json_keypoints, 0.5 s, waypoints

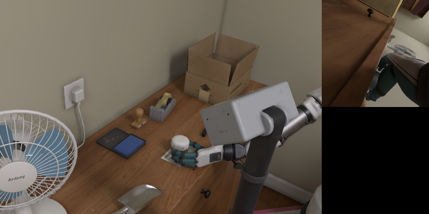R 680 191 22, 76 63 -16, -64 77 -4, 79, tips 14 0 125, 21 93 125, 4 94 126, -13 94 122. Camera -189 502 781, 82 -20 -54, -19 -98 8
{"arm": {"points": [589.0, 115.3, 41.4, 711.9, 153.0, 24.3, 648.7, 228.5, 20.3], "thumb": [14.4, -0.1, 124.5], "index": [20.9, 93.2, 125.4], "middle": [3.7, 93.6, 125.5], "ring": [-12.6, 94.0, 121.8]}}

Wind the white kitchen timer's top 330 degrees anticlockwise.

{"arm": {"points": [614.7, 134.7, 115.0, 714.1, 154.7, 34.1, 649.0, 228.7, 32.4], "thumb": [14.5, -0.7, 124.5], "index": [20.8, 94.1, 125.3], "middle": [3.8, 94.5, 125.5], "ring": [-12.5, 94.3, 121.8]}}
